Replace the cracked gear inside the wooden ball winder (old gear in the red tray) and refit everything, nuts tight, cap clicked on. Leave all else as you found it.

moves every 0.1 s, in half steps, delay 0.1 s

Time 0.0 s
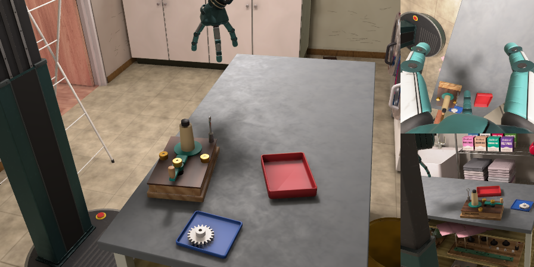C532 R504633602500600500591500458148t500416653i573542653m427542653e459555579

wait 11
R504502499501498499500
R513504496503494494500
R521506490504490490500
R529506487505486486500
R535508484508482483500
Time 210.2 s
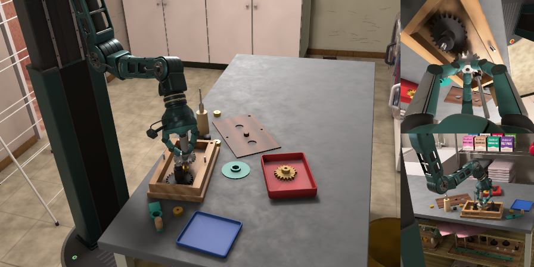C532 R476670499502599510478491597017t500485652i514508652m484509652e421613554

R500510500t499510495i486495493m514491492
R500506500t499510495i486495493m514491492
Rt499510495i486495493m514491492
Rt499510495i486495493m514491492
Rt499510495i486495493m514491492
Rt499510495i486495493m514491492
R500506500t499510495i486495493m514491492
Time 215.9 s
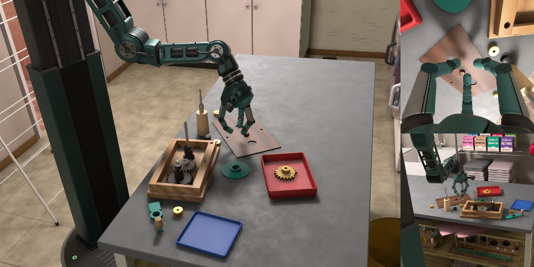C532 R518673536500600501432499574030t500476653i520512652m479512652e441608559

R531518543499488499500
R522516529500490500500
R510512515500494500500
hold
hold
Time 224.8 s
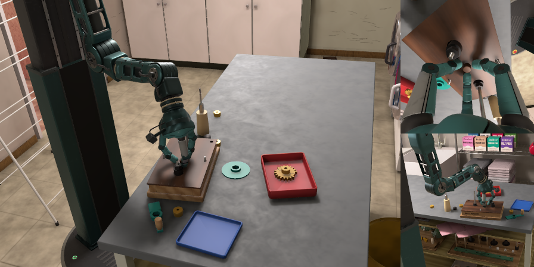C532 R474672495504600501469500595028t500477652i518511651m480512652e418614556

Ri503502501
Ri504502501
hold
hold
R500500500i503502501
R500498500
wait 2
Ri499499500
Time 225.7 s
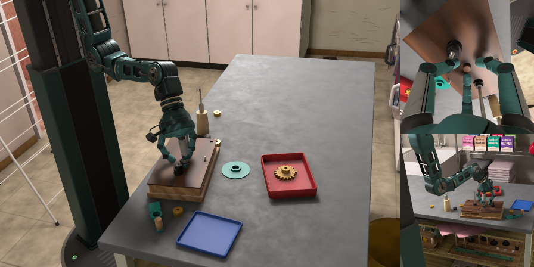C532 R474671495504600501469500595036t500474653i524514653m478513652e418614556

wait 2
R500484500t500502499i498499499m501500500
R500466500t500507497i491495496m508495497
R500438503500496500500t500502500i498499500m501499500
R503416508499492501500t500505499i493496498m506496498
R506400520499490501500t500511496i486492493m514492493
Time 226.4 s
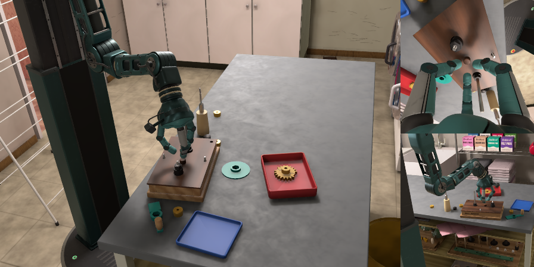C532 R474662496504600501467500594026t500478651i519511651m482511651e418614556

R508396532499490501500t500498501i502501501m498501501
R514408555500490503500
R521428576500490503500
R526456594501490501500
R528480607501490501500
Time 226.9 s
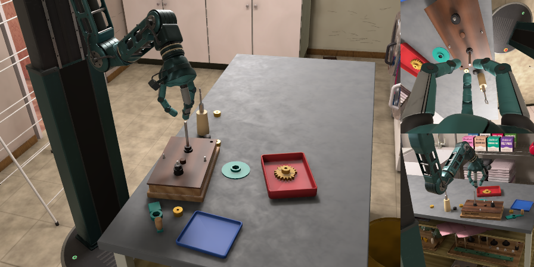C532 R478639509503600500459501591028t500477652i519511652m481511652e420614556

R529494611500490503500
R528500610500490503500
R528502610501490501500
R526502606501490501500
R525502593501490501500
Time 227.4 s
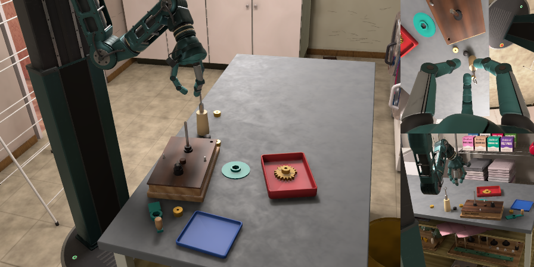C532 R485638538501600499450501587030t500476652i520512652m480511652e420614563

R521504579501492501500
R515510559501494501500
R511512541
R506508520
hold
